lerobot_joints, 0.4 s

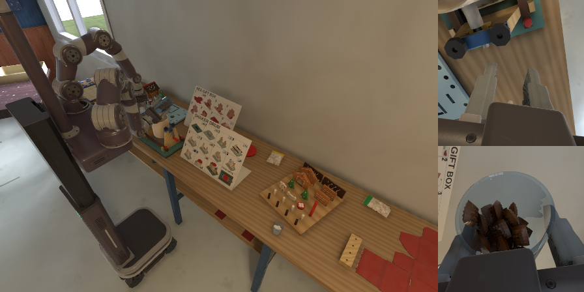R joints -46 52 67 60 45 -110 -124, 466 23 293, 94 3 35, -31 54 78, 72. L joints 1 23 44 92 1 21 -120, 410 195 208, -1 0 -100, -88 48 0, 33. Torso joints 924. Base. Camera -217 -1008 993, 57 49 -65, 65 -76 0
{"right_j1.pos": -46.3, "right_j2.pos": 51.8, "right_j3.pos": 67.4, "right_j4.pos": 60.4, "right_j5.pos": 44.5, "right_j6.pos": -110.2, "right_j7.pos": -123.8, "right_grip.pos": 76, "left_j1.pos": 1.0, "left_j2.pos": 22.8, "left_j3.pos": 44.3, "left_j4.pos": 92.1, "left_j5.pos": 0.6, "left_j6.pos": 21.2, "left_j7.pos": -119.9, "left_grip.pos": 35, "t1.pos": 923.6, "forward.pos": 0.0, "left.pos": 0.0, "turn_left.pos": 0.0}

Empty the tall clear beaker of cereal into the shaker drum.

{"right_j1.pos": -46.2, "right_j2.pos": 53.2, "right_j3.pos": 66.9, "right_j4.pos": 59.8, "right_j5.pos": 43.3, "right_j6.pos": -112.2, "right_j7.pos": -127.0, "right_grip.pos": 73, "left_j1.pos": 1.0, "left_j2.pos": 22.8, "left_j3.pos": 44.3, "left_j4.pos": 92.1, "left_j5.pos": 0.6, "left_j6.pos": 21.2, "left_j7.pos": -120.0, "left_grip.pos": 35, "t1.pos": 923.6, "forward.pos": -0.1, "left.pos": 0.0, "turn_left.pos": 0.0}
